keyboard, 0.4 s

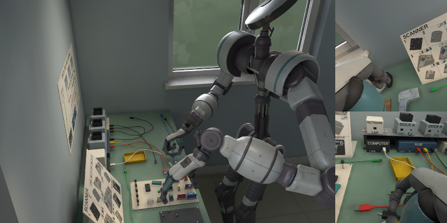R 38 1128 1491, -3 91 -41, -97 8 25, 0, tips 26 44 133, 31 70 135, 9 55 79. L 54 859 911, 0 100 0, 89 0 46, 119, tips 21 14 152, 30 -130 154, 6 -130 154. Base. Camera 1911, 0 49 87, 100 -1 0

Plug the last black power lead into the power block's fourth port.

R> a68 r1 w83 e14 l3
